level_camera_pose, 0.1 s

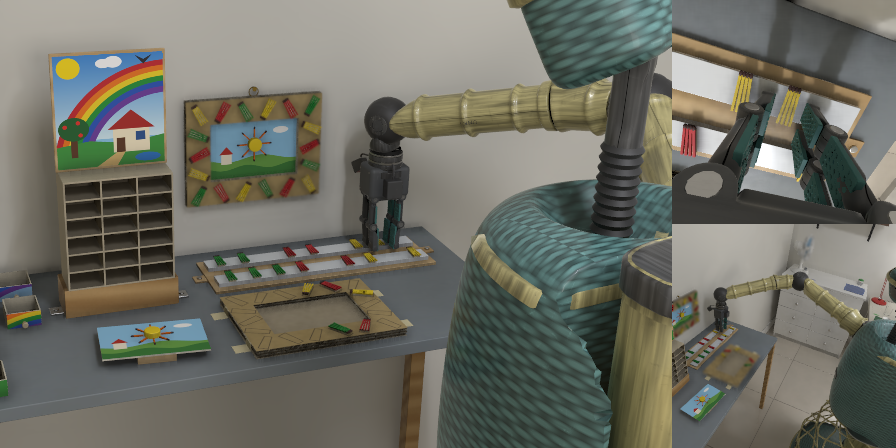R 117 827 1970, 0 100 -1, 93 1 38, 30. Base. Camera 1641, 1 38 93, 100 -4 0
R529707743500600499593501538030 B500500500

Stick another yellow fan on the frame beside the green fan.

R529707743500600499593501538009
